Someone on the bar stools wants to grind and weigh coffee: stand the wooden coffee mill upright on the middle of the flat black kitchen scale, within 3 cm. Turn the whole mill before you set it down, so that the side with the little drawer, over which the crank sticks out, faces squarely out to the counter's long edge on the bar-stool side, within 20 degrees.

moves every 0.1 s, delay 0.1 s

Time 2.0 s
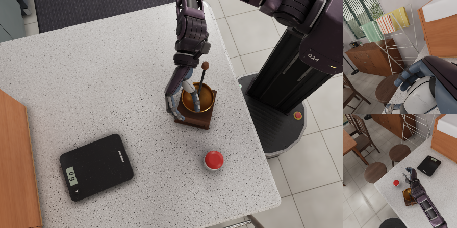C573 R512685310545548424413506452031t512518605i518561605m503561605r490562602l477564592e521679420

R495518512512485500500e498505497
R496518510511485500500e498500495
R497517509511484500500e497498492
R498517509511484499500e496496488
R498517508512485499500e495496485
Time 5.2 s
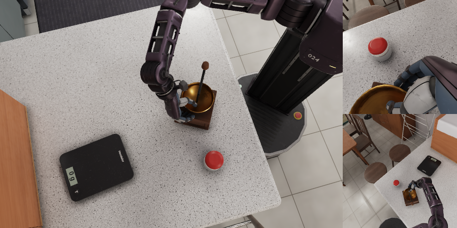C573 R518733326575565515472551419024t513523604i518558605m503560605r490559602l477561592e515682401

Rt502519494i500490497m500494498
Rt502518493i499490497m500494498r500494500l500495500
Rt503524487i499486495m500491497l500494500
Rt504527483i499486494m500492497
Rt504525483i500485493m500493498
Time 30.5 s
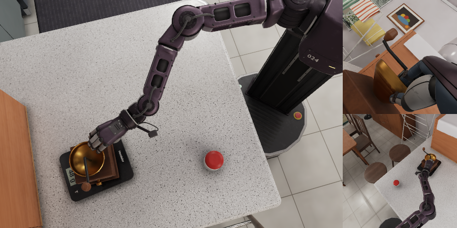C573 R446728295438570465450430449000t513533604i518544605m503545605r490552602l477549591e514693380

R502497500500500501500t505536478i498484492m501494497r500494498
Rt501515494i499494497m500498499r500498499
Rt500499500i500501500m500501500r500501500l500501500
Rt500497500i500503500m500503500r500503500l500503500
Rt500496499i500505500m500505500r500505500l500505500
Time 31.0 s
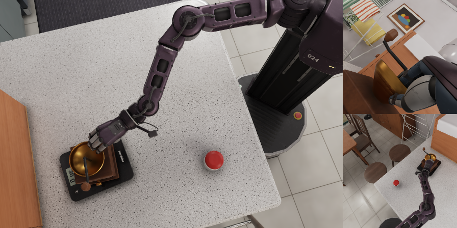C573 R446728295437570465450430449002t513530605i518544605m503546605r490553602l477549591e515693379

Rt500492499i500512500m500510500r500509500l500510501
Rt500493499i500510501r500505500
Rr499500500l500504500
Rt500499500r499496500l500501500
hold
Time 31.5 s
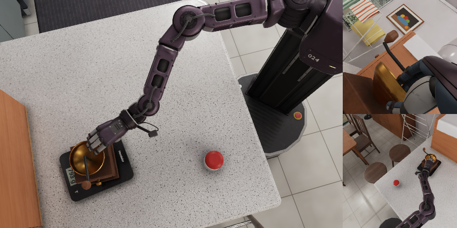C573 R446727294437570465450430449022t513521604i518556606m503556605r490559602l477558592e515693379

Rt500497501i500505500m501505501r500503500l500505500
R503495502t500496500l500505500
R505489503
R509482505m500502500
R513476506
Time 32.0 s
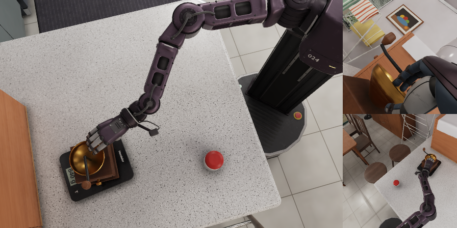C573 R447725295437570465450430449030t513518604i518560606m504560606r489561602l477563592e514692381

R517469509
R521464511t500496500i500504500m500504500r500504500l500504500e500480523
R523465513t500484500i500516500m500516500r500515500l500513500
R524469513t500483500i500517500m500517500r500516501l500515499
R521476511r500513500
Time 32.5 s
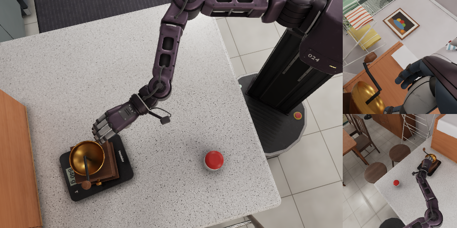C573 R457708301437569465450429449047t512510605i518570606m503570606r489570602l477572592e514683391

R515484508l500505498
R509491504
Rr500501500
hold
hold
R501499500
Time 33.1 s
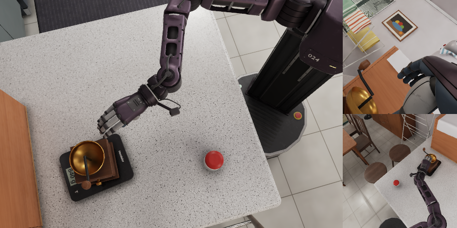C573 R462702304437570465450430449065t512500604i518578606m503579606r489579602l477577591e515681397

hold
R501499500
R501500499
hold
hold
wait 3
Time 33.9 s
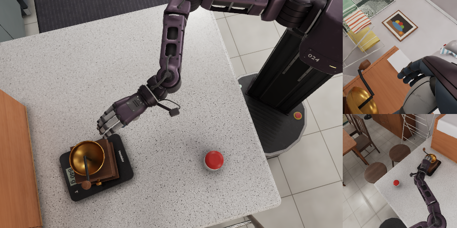C573 R462702303437570465450430449065t512500604i518578606m503579606r489579602l477577591e515681397

hold
hold
hold
hold
hold
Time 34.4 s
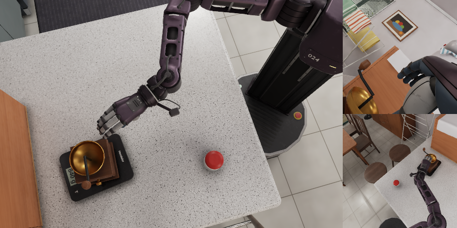C573 R462702303437570465450430449065t512500604i518578606m503579606r489579602l477577591e515681397

done
